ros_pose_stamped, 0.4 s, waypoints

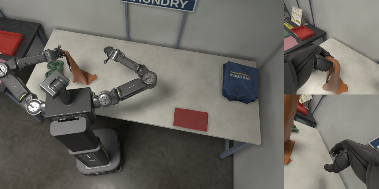R 487 -247 1127, 24 10 -97, 90 35 26, 35, tips 12 16 104, 18 63 105, 3 64 105, -10 64 102, -24 66 92. L 501 52 1188, 29 -60 -75, -76 -62 20, 0, tips 11 -48 98, 18 -45 105, 3 -44 104, -11 -41 102, -24 -42 92. Base. Camera -549 -325 2467, 44 -9 -89, -15 -99 2
right_pose: {position: {x: 0.4872, y: -0.2469, z: 1.1272}, orientation: {x: 0.559, y: 0.819, z: 0.107, w: 0.072}}
right_gripper: {position: 0.0355}
right_thumb: {thumb_x: 0.0123, thumb_y: 0.0155, thumb_z: 0.1044}
right_index: {index_x: 0.0177, index_y: 0.0634, index_z: 0.1051}
right_middle: {middle_x: 0.0030, middle_y: 0.0638, middle_z: 0.1052}
right_ring: {ring_x: -0.0104, ring_y: 0.0640, ring_z: 0.1022}
right_little: {little_x: -0.0235, little_y: 0.0658, little_z: 0.0918}
left_pose: {position: {x: 0.5012, y: 0.0515, z: 1.1878}, orientation: {x: 0.859, y: -0.368, z: 0.269, w: 0.232}}
left_gripper: {position: 0.0000}
left_thumb: {thumb_x: 0.0105, thumb_y: -0.0477, thumb_z: 0.0983}
left_index: {index_x: 0.0180, index_y: -0.0448, index_z: 0.1047}
left_middle: {middle_x: 0.0026, middle_y: -0.0440, middle_z: 0.1041}
left_ring: {ring_x: -0.0109, ring_y: -0.0407, ring_z: 0.1024}
left_little: {little_x: -0.0236, little_y: -0.0423, little_z: 0.0919}
base: {forward: 0.0000, left: 0.0000, turn_left: 0.000}

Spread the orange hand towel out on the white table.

right_pose: {position: {x: 0.4747, y: -0.2396, z: 1.1236}, orientation: {x: 0.568, y: 0.803, z: 0.171, w: 0.062}}
right_gripper: {position: 0.0446}
right_thumb: {thumb_x: 0.0123, thumb_y: 0.0105, thumb_z: 0.1044}
right_index: {index_x: 0.0177, index_y: 0.0673, index_z: 0.1051}
right_middle: {middle_x: 0.0030, middle_y: 0.0684, middle_z: 0.1052}
right_ring: {ring_x: -0.0104, ring_y: 0.0688, ring_z: 0.1022}
right_little: {little_x: -0.0236, little_y: 0.0706, little_z: 0.0918}
left_pose: {position: {x: 0.5016, y: 0.0573, z: 1.2243}, orientation: {x: 0.895, y: -0.317, z: 0.226, w: 0.216}}
left_thumb: {thumb_x: 0.0157, thumb_y: -0.0596, thumb_z: 0.0910}
left_index: {index_x: 0.0165, index_y: -0.0306, index_z: 0.0981}
left_middle: {middle_x: 0.0034, middle_y: -0.0394, middle_z: 0.1016}
left_ring: {ring_x: -0.0109, ring_y: -0.0406, ring_z: 0.1024}
base: {forward: 0.0003, left: 0.0005, turn_left: 0.000}
